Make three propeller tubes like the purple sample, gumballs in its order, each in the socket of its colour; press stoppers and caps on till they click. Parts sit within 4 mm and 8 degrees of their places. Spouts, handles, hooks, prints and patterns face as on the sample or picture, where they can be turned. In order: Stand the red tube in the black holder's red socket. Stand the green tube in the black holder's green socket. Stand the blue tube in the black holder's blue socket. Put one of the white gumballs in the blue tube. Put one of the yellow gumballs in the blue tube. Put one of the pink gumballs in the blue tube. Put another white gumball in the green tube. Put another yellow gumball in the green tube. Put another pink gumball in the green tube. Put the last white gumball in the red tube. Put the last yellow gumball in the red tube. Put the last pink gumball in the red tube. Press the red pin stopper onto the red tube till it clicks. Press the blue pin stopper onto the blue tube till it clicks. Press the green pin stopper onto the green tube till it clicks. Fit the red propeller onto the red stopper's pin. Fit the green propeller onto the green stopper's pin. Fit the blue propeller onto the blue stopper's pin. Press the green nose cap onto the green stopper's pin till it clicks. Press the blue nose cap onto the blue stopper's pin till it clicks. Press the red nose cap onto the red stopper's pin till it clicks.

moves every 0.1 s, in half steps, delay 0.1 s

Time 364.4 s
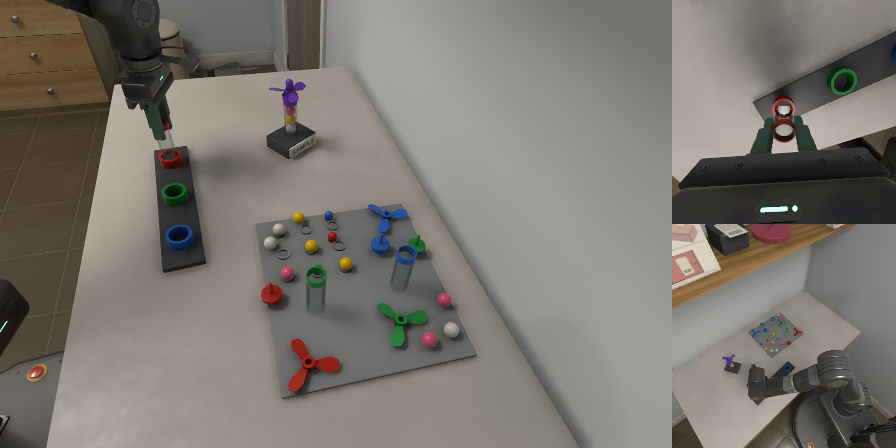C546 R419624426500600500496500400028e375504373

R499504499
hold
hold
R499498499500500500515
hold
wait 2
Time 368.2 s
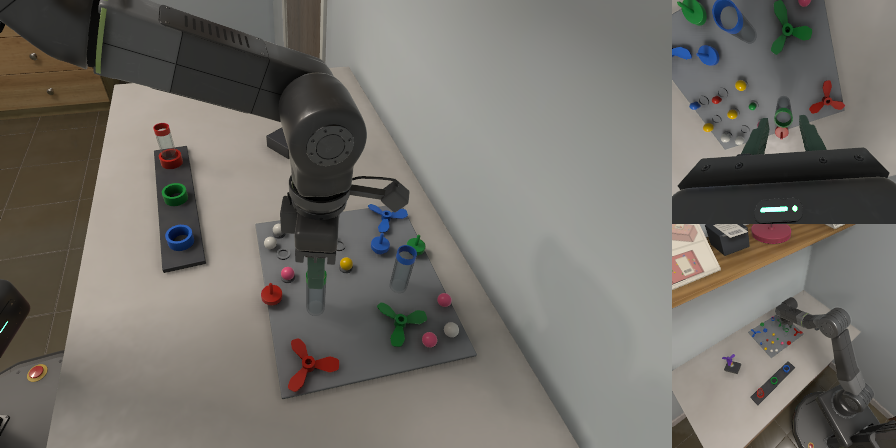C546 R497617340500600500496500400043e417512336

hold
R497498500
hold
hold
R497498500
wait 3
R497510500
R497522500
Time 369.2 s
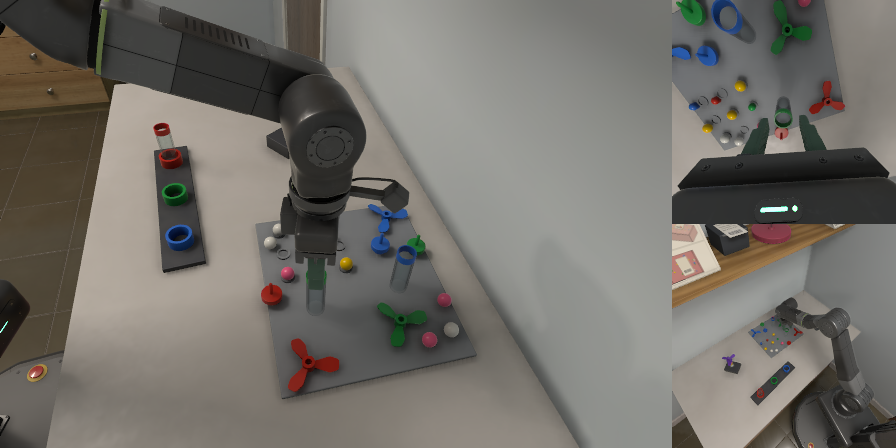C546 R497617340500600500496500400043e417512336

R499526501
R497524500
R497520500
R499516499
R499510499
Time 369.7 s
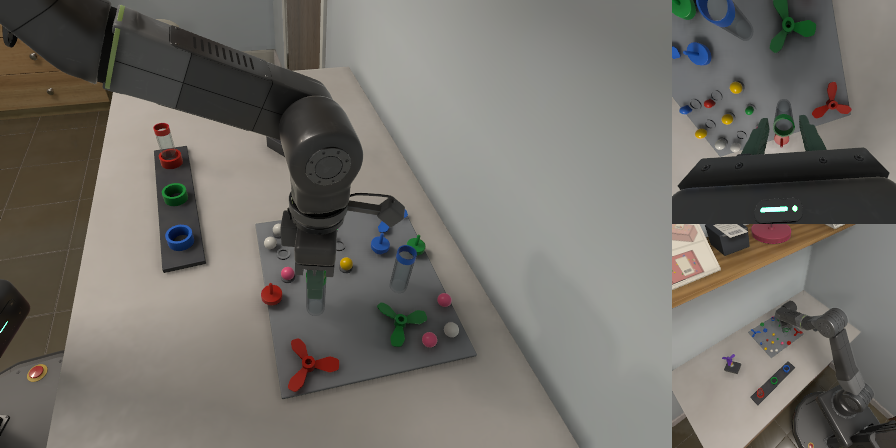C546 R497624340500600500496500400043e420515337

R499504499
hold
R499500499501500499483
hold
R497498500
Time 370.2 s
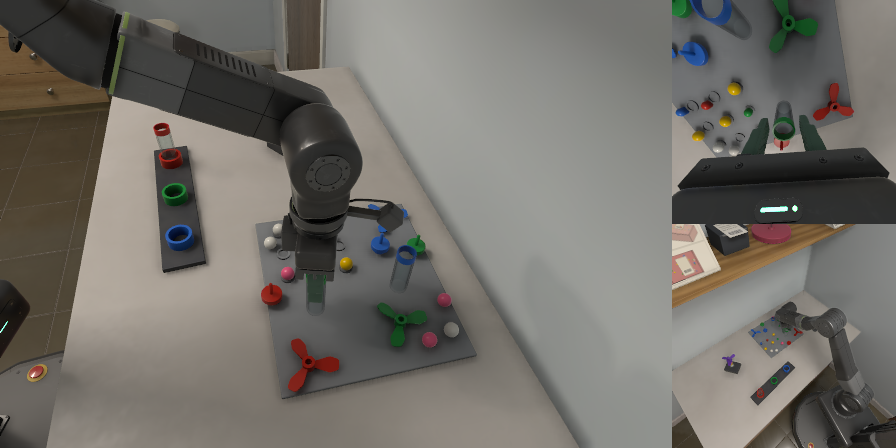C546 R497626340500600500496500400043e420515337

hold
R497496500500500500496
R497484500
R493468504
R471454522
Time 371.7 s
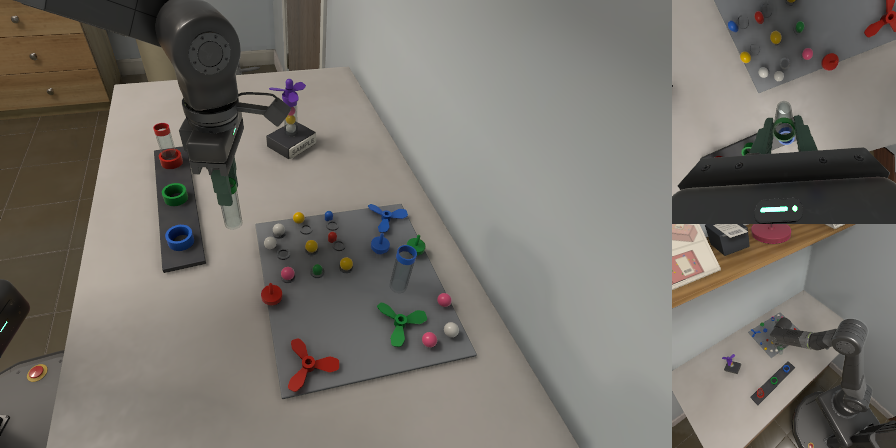C546 R460610372501600500496500400029e389497345

R414504572
R415508571
R418514568
R428518558
R444520546
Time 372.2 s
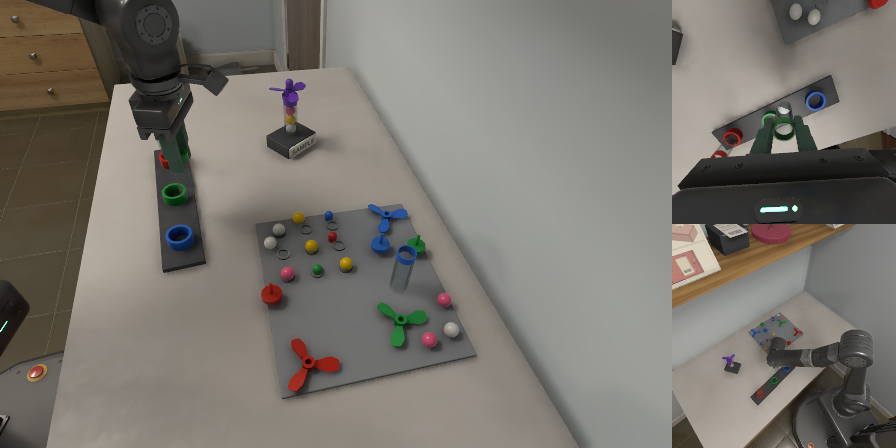C546 R435613393501600500496500400029e376495352

R464520529
R480516517
R491510505
hold
hold
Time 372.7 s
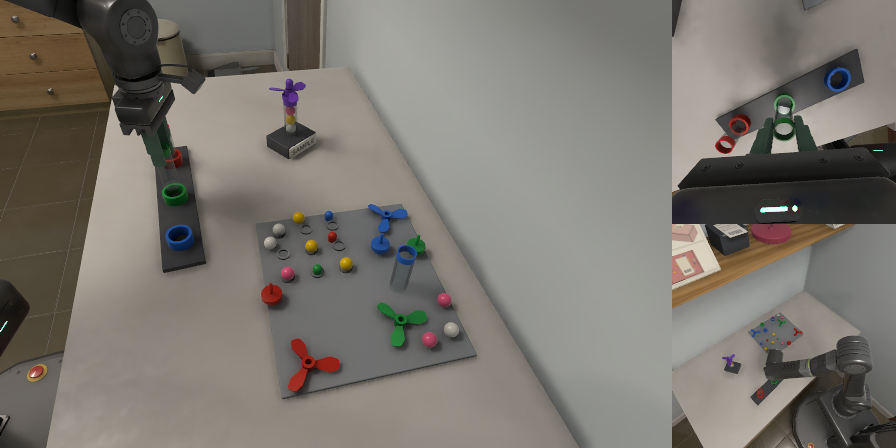C546 R427617399500600501496501400029e375496355

hold
hold
hold
R500498497
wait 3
R500506497
R500512497
R501514499
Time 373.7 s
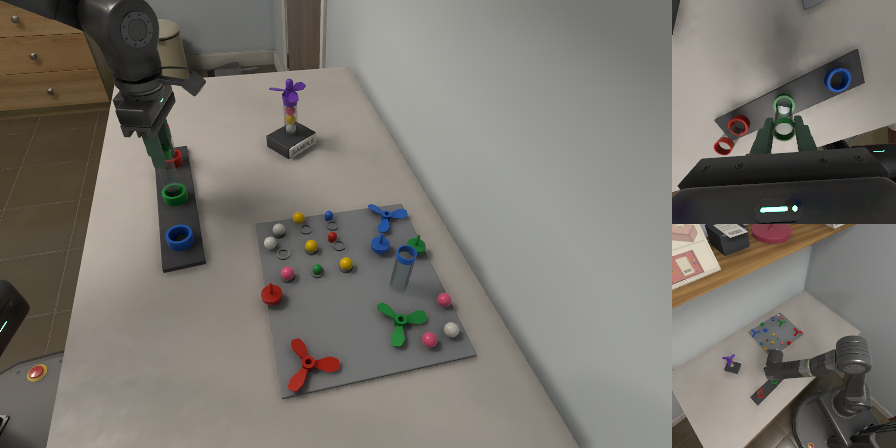C546 R428618399500600500496501400029e376496356

R501516499
R499520499
R499522499
R499516499
R499510499
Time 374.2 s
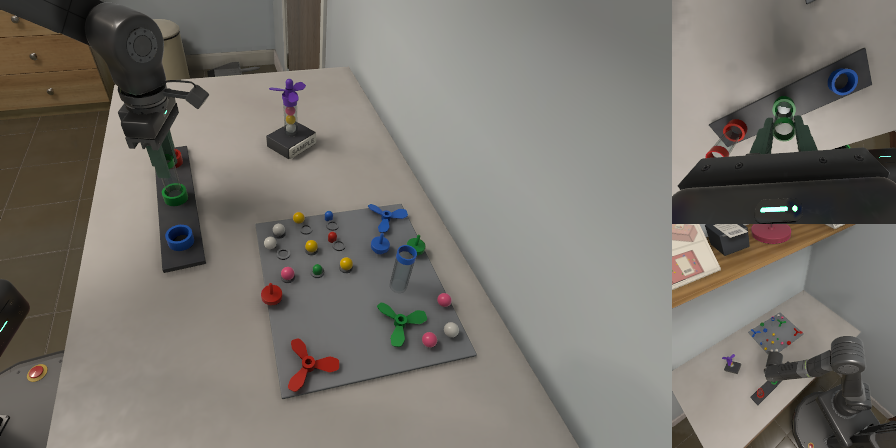C546 R428624399500600500496500400029e378498359

hold
hold
hold
R500498497500500500514
hold
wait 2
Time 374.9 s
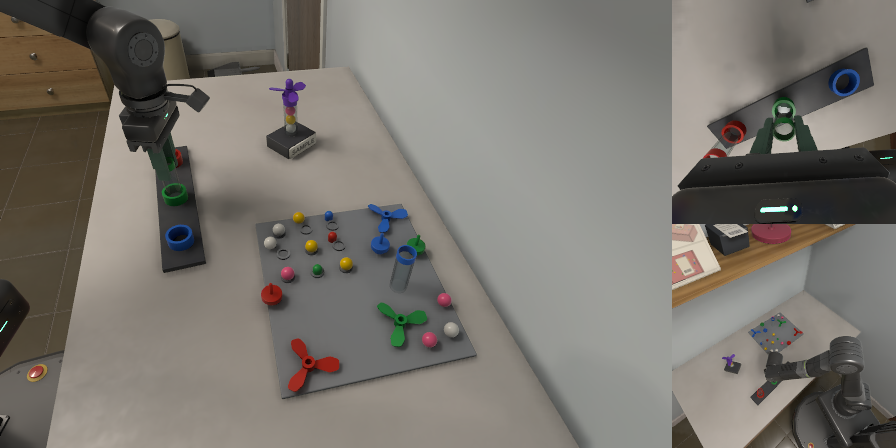C546 R428624399500600500496500400042e378498359

hold
hold
R499492499
R499480499
R506466494
R519454490
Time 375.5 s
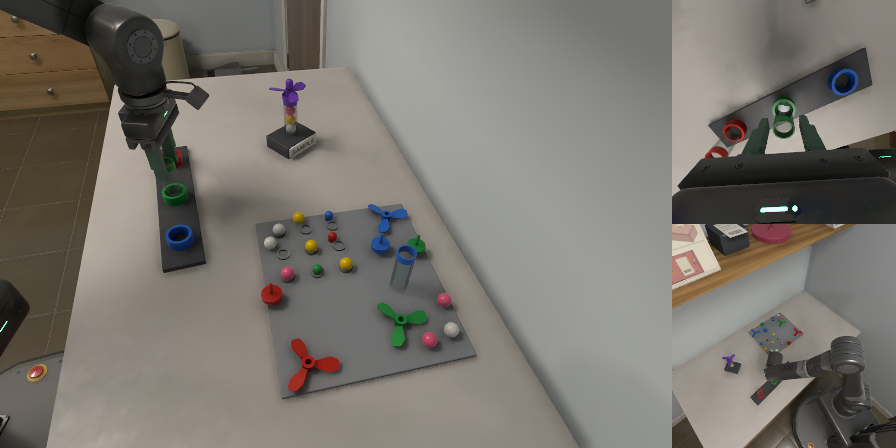C546 R428622399500600500496500400043e377497357

R540452481
R566458467
R584468458
R590478455
R593484455
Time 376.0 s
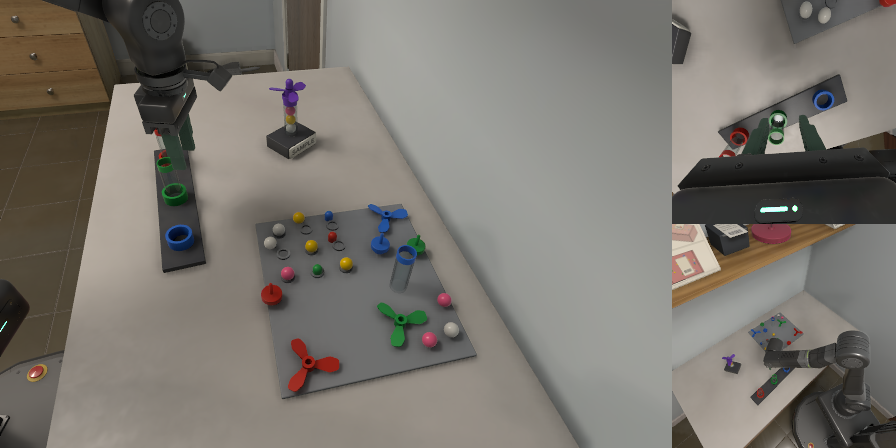C546 R441612393500600501496501400043e380496352

R594488454
R594490454
R594492454
R594496454
R594498454
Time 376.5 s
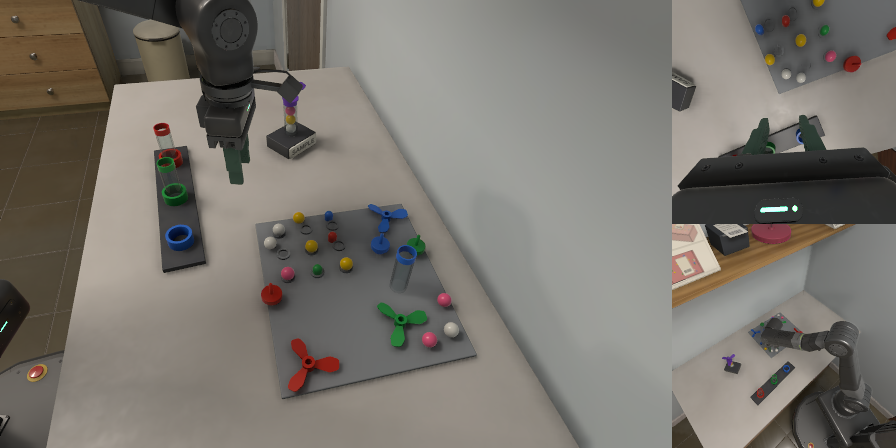C546 R467609381500600501496500400043e395501350

R594500454
R591500454
R591502454
R594504454
R594508454
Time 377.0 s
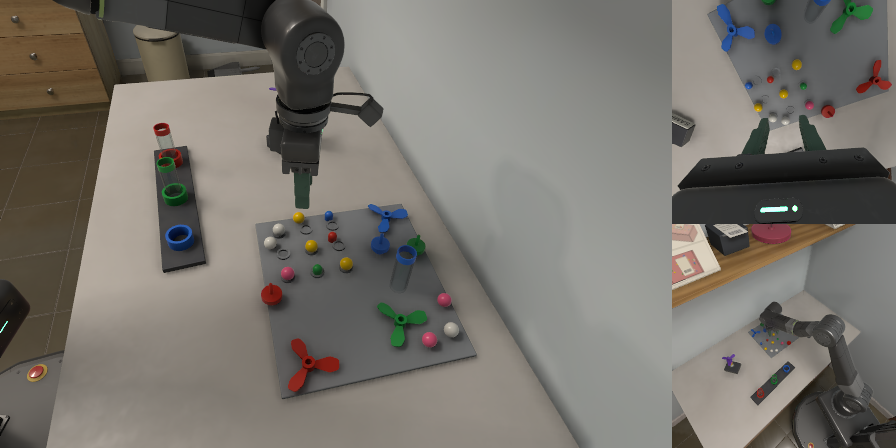C546 R496609367500600500496500400043e416514348

R593510455
R590510455
R589514456
R580518459
R567520466
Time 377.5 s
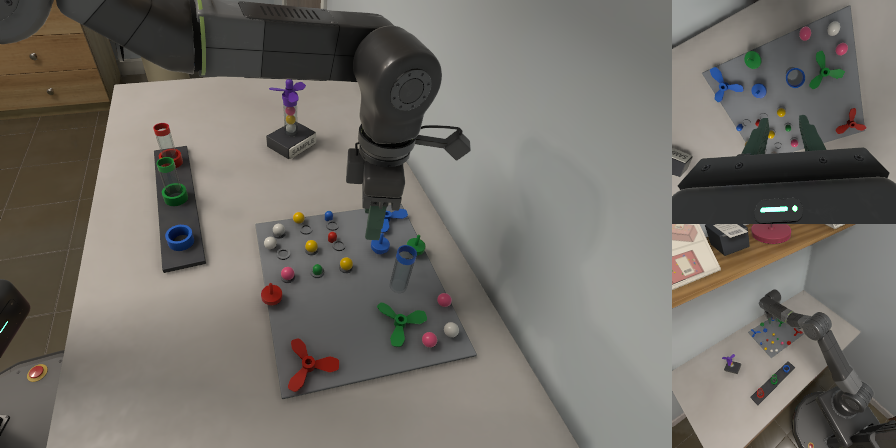C546 R519612357500600500496500400043e430529345

R547518477
R526516486
R510510493
R503504497
hold
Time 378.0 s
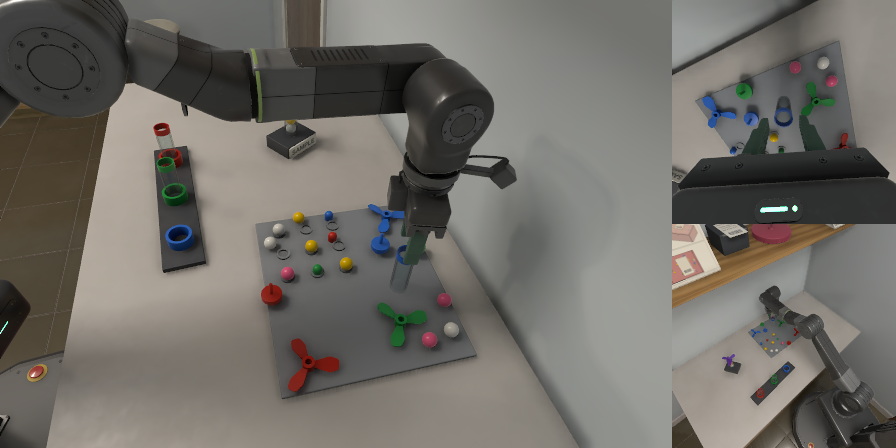C546 R531617351500600500496500400043e440542343

hold
hold
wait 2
R496496499
hold
hold
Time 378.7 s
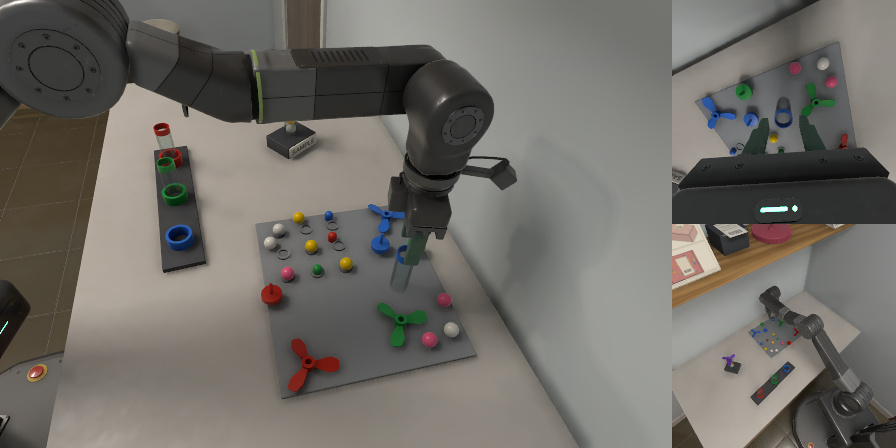C546 R531617351500600500496500400043e440542343

hold
R497510500
R497522500
R497526500
R497524500
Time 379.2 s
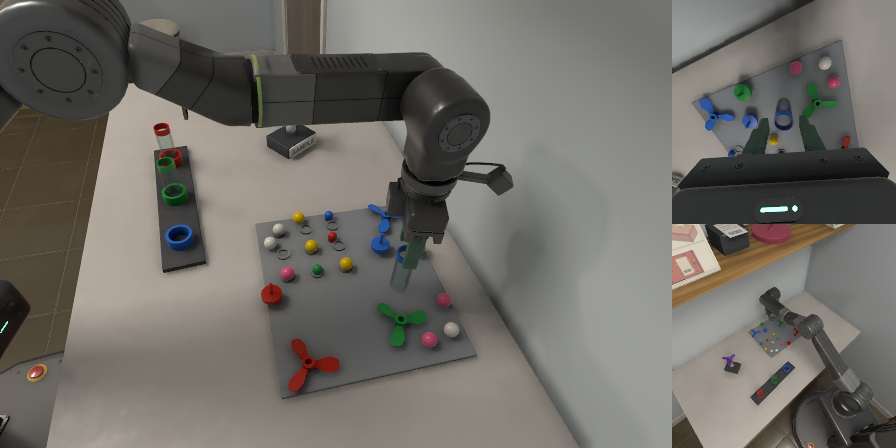C546 R531620351500600500496500400043e440542343

R497520500
R499516499
R499510499
R499506499
hold
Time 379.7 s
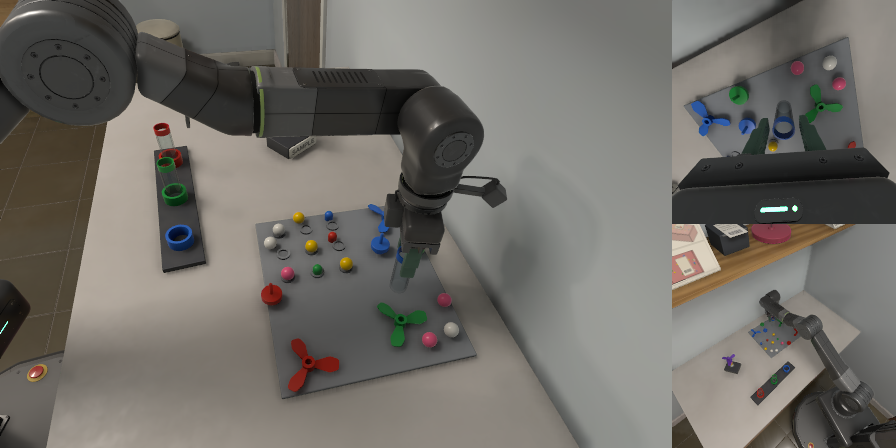C546 R531625352500600500496500400043e441544344

hold
R497498500500500500483
hold
hold
hold
R499494499
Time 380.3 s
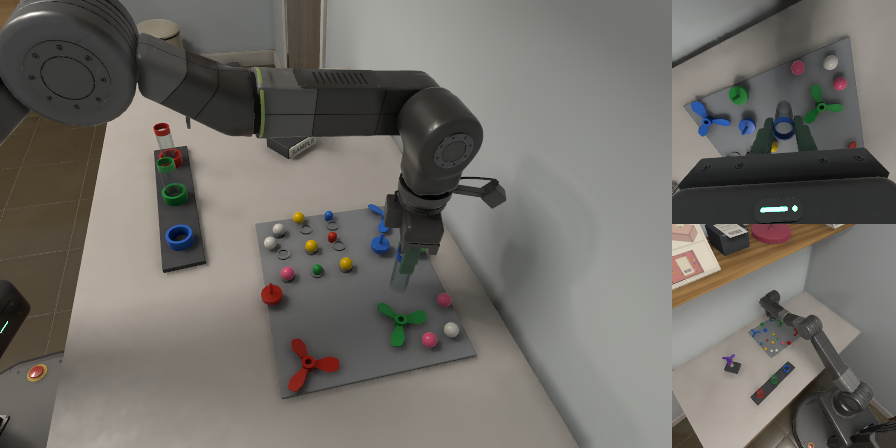C546 R531625352500600500496500400028e441544344

R497484497
R490470498500500500496
R467458504
R442450512
R419454517
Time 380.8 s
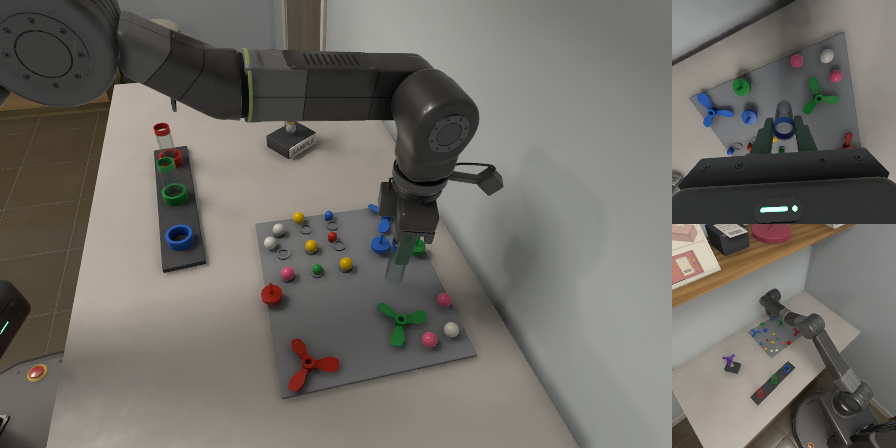C546 R526619352500600500496500400028e438539343

R405464519
R398474521
R396480522
R395486521
R395488521
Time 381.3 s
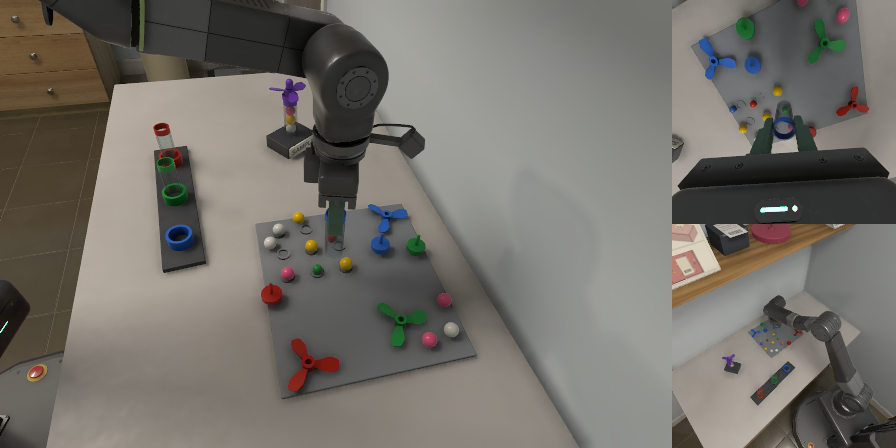C546 R497611359500600500496500400028e415512344

R395490521
R395494521
R395498523
R395500523
R395502521
